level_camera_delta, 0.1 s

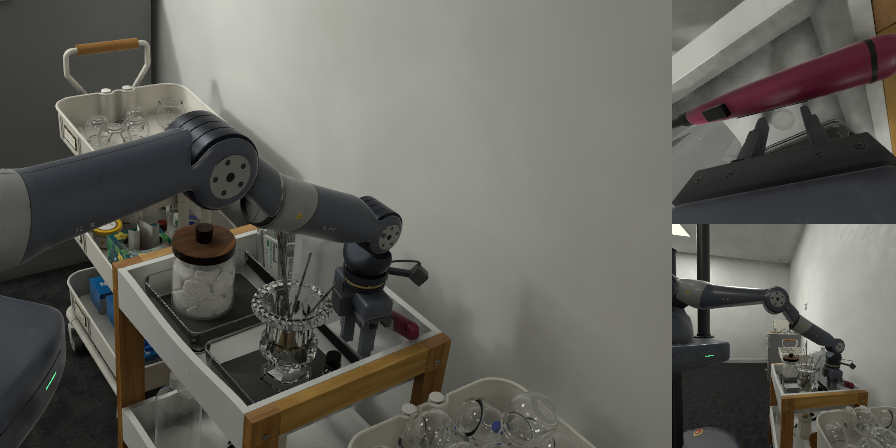R 117 914 1153, -1 100 -1, 43 0 -90, 48. Camera 1515, 5 51 86, 100 -10 0

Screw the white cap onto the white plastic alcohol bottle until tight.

R500500500500500500460
